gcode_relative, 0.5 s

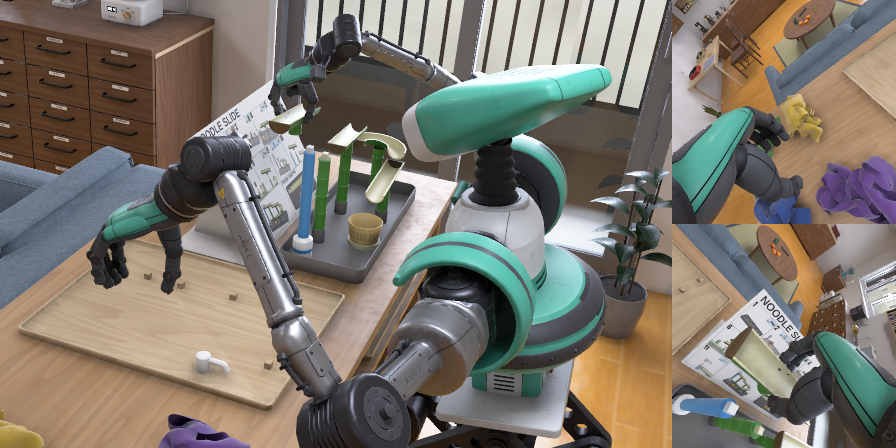R 514 -339 324, 1 -25 -97, 100 -1 1, 32, tips 15 21 124, 24 67 125, 7 70 125, -10 42 56, -22 41 51. L 433 388 370, 0 -1 -100, -100 -1 0, 50, tips 15 -14 124, 21 -79 126, 4 -80 125, -12 -80 122, -27 -82 109. Base. Camera -63 1220 975, 25 -84 -47, -94 -33 9

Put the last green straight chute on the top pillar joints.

T1 G91 G1 X-42.0 Y-71.2 Z-26.8 A-0.3 B0.0 C0.1 S17.6
T2 G91 G1 X0.0 Y0.0 Z0.0 A0.0 B0.0 C0.0 S50.5
